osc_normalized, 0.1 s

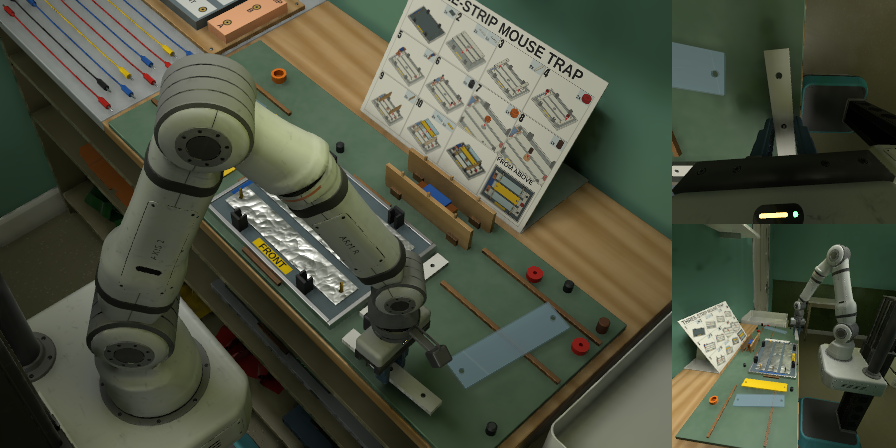R 339 -218 50, 0 0 -100, -99 -11 0, 25. Base. Camera -121 -663 1181, 39 49 -78, 77 -63 -1

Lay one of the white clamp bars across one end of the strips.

[0.043, 0.067, 0.020, -0.002, -0.001, 0.151, 0.74, 0.000, 0.000, 0.000]
